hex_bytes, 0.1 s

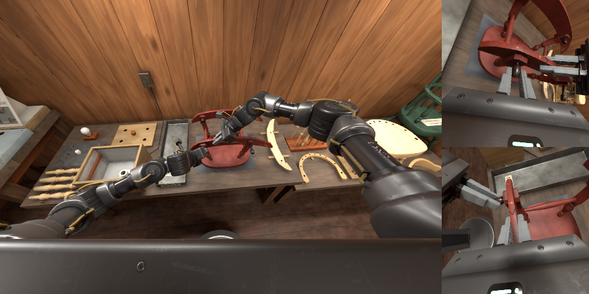R -28 577 461, -64 77 -6, -9 1 100, 12. L -87 597 413, 31 64 70, 86 -50 8, 16. Base. Camera 827, 0 81 59, 100 0 0

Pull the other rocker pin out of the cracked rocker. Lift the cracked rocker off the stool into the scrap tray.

800800800800800800FF97CE8097D6800800800FFF800800800
